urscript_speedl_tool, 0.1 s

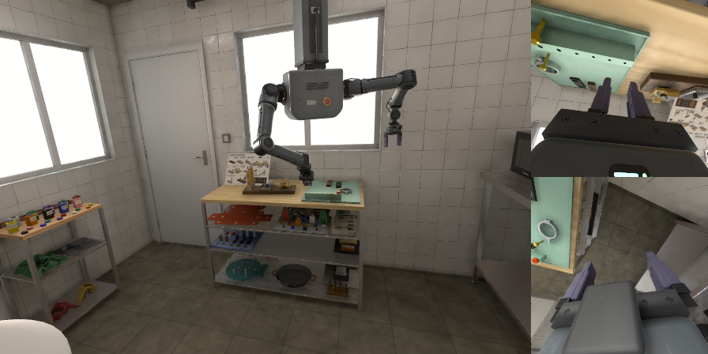R 884 318 1915, 0 100 0, 98 0 21, 94. L 256 526 1780, 17 75 64, -96 -2 28, 31. Base. Camera 655, -2 25 97, 100 7 0

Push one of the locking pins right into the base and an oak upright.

speedl(in_tool([0.000, 0.000, 0.000, 0.00, 0.00, 0.00]), a=5) # right
rq_move(0) # right
speedl(in_tool([0.034, -0.243, -0.017, 0.05, 0.27, 0.00]), a=5) # left
rq_move(172) # left
set_base([0.000, 0.000, 0.00])
